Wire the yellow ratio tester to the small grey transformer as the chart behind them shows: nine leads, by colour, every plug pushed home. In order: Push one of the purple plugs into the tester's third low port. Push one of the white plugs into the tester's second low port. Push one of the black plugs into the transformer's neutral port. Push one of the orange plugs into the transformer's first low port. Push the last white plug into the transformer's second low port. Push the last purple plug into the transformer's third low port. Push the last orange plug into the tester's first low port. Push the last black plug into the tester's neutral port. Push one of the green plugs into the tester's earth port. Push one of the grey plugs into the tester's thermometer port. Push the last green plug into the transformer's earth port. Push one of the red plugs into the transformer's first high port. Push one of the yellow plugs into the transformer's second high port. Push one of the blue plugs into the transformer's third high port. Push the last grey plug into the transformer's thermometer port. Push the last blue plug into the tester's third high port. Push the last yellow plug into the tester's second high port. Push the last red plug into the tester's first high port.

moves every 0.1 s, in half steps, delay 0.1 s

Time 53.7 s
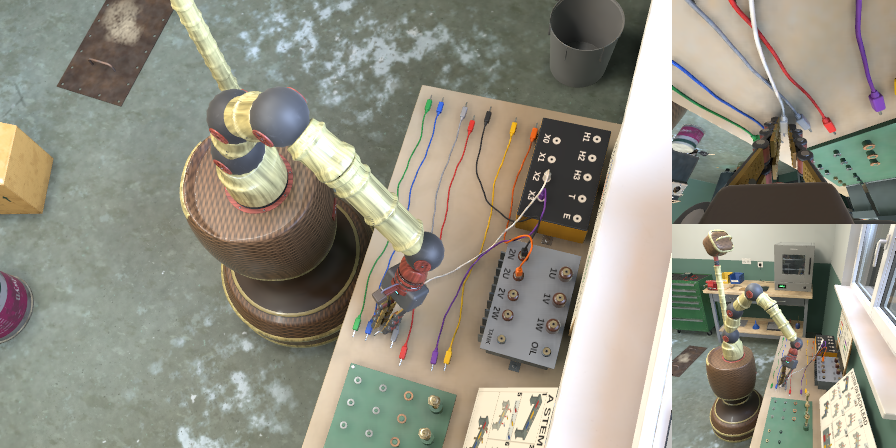C567 R453941360461587469561500421012e420808425

R501476502502502499500
R508460501507504496500
R530442501521508490500
R550432500534512482500
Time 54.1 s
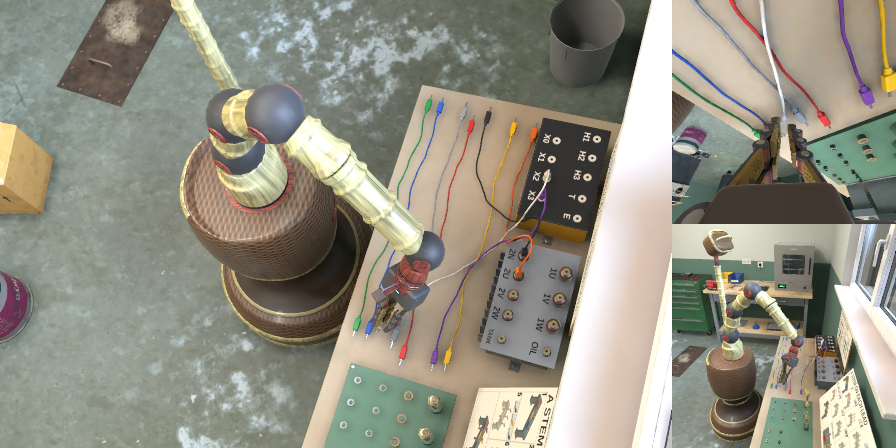C567 R455935360462589474560502420012e418806426

R570430499547518468500
R584432500555524456500
R591432502553524445500
R589434503546524437500
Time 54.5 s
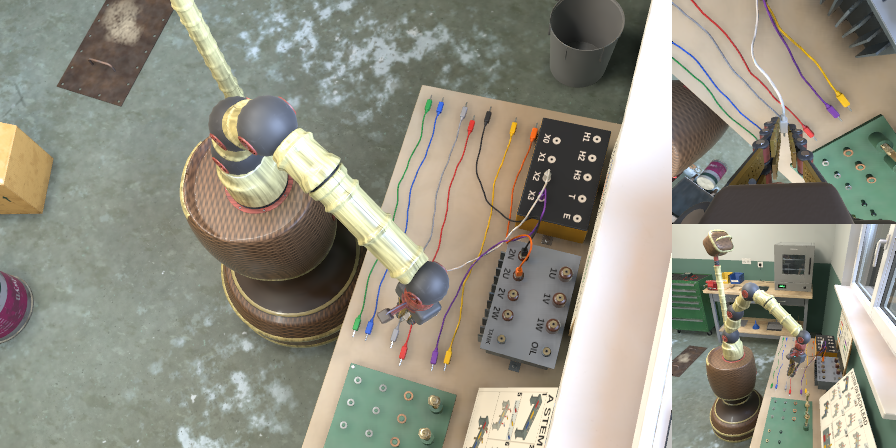C567 R471921360485598510551516415012e415805420

R586436509538528434500
R586440511530530430500
R585444514520532428500
R582448517513536429500
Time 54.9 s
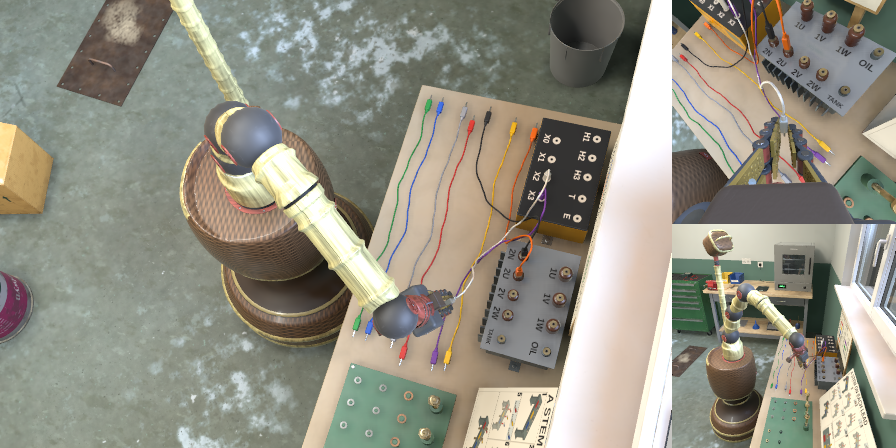C567 R491908362536587532541516410012e408804415

R582460522506538432500
R582476522498540439500
R576498522497534453500
R568514518496526467500
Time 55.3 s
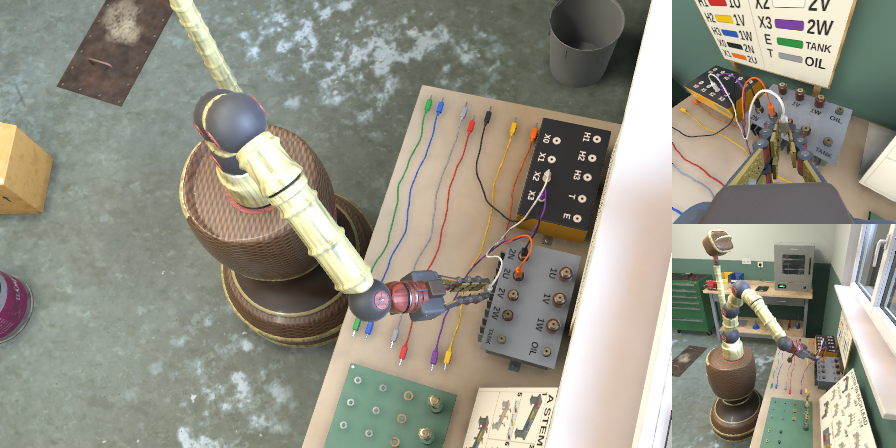C567 R509901366578559519521504402012e402801421

R556520513497516481500
R536518509
R518510506499502498500
R507504505
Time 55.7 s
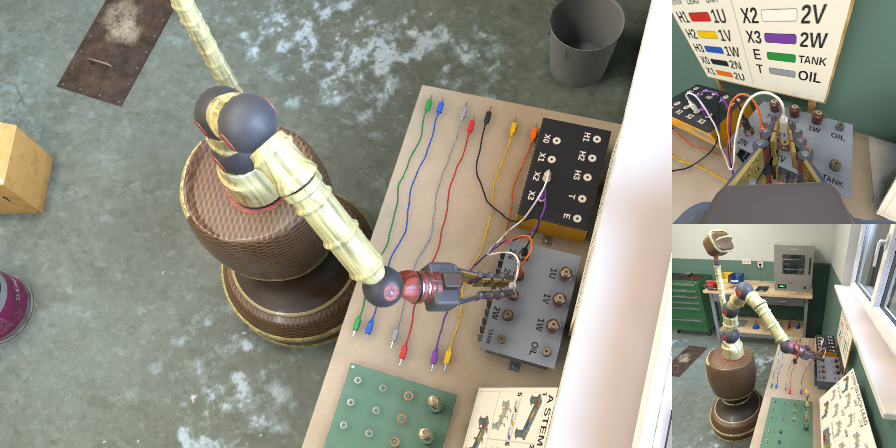C567 R520905368586550510512500401012e406804421

hold
hold
hold
hold
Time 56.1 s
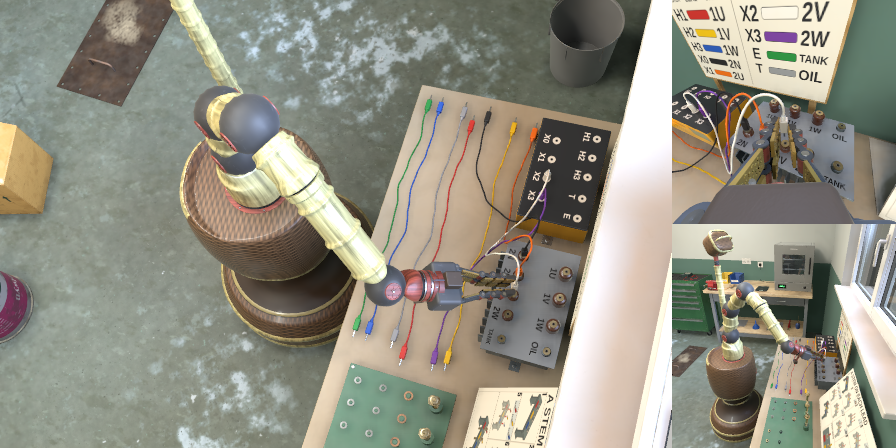C567 R521906368586550510511500401012e407805421

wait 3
R498500501
R498504501499500498500
R498508501
R498508501500500497500
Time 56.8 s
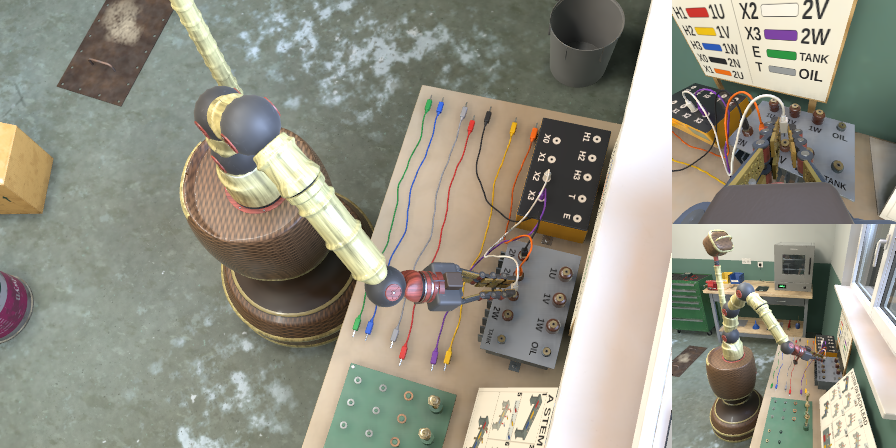C567 R521907368586550510511499401012e407805421

R498508501
R498508501499500498500
R497506503
R497506503
